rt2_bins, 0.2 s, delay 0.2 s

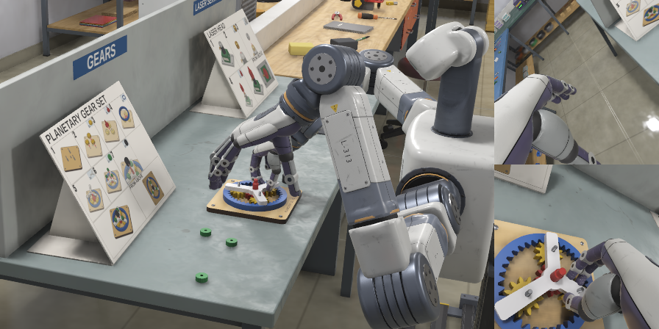R 474 -229 42, 3 2 -100, 87 -49 1, 17, tips 15 31 124, 24 62 125, 7 62 125, -11 43 56, -22 42 51. L 322 457 339, 0 0 -100, -100 0 0, 96, tips 15 12 123, 21 -106 124, 4 -106 125, -13 -107 122, -28 -104 102. Camera 42 1581 828, 24 -90 -37, -96 -27 5

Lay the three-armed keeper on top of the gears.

0 129 131 145 126 130 132 170 128 126 128 128 130 128 128 130 128 128 126 132 128 126 130 128 128 128 128 128 128 0 128 128 128 128 128 128 128 128 128 128 128 128 128 128 128
